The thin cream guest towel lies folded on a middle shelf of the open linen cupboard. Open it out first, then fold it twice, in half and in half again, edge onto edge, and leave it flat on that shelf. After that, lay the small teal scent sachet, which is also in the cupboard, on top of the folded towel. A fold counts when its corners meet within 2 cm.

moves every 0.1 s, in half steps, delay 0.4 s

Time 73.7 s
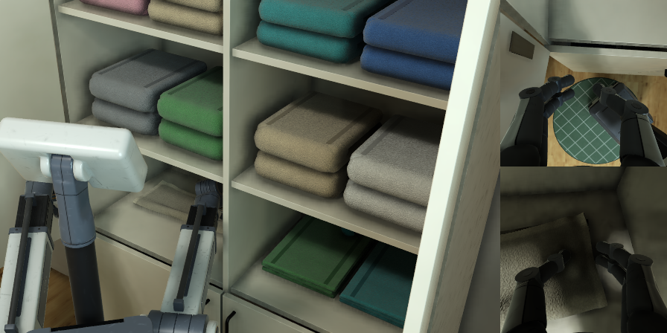C531 R511791652543576548580493440037t500472646i512527647m488526647e483750598 L390775620520593531585500447026t500522645i512479647m488479647e381729578

R496504503498496498500t500509498i500494498m500493498
R494502503498496498500t500513496i500490497m500489497
R494502503498496498500t500511497i500492498
R494502503498498498500t500503500i500497500m500497500
R494502503498498498500
R494500503495496497500i500500501m500500501
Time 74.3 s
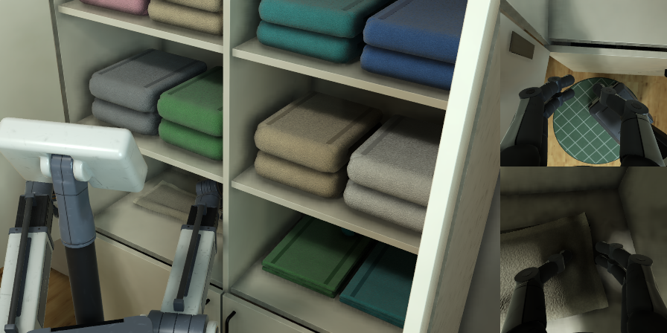C531 R511791652543577548580492441032t500475644i512524646m488524646e483750598 L390775620520593531585500447026t500522645i512479647m488479647e381729578

R494500503495496497500t500500501i500499501
R495500505495496493500i500498500m500498500
R495500505493498491500t500501500i500498500m500498500
R492502503490498489500t500501500i500498500m500497500
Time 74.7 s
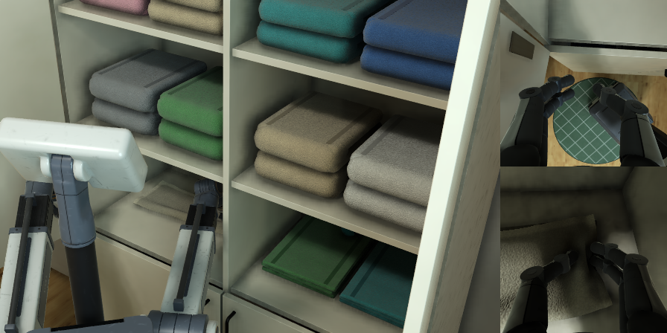C531 R510791653543577548581490443017t500484643i512518645m488517645e482750600 L390775620520593531585500447026t500522645i512479647m488479647e381729578

R492502503490496487500t500501500i500498500
R496502503492496489500t500501500i500498500
R498502500495498493500t500501501i500498500m500498500
R498502500497498496500i500498500
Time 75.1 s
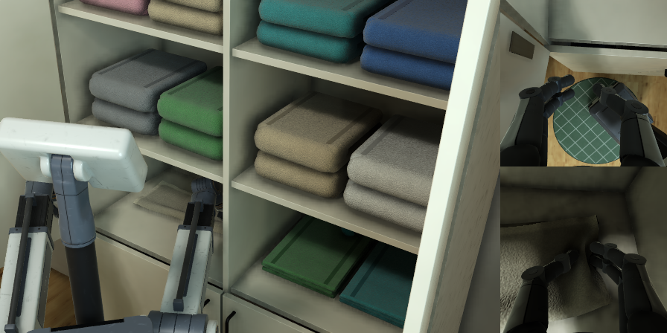C531 R509791654545577545582484445015t500484643i512517645m488516645e480750602 L390775620519593531585500447026t500522645i512479647m488479647e381729578

Rt500501500m500498500
Rt500502500i500498500m500497500
R502502498i500498500
hold
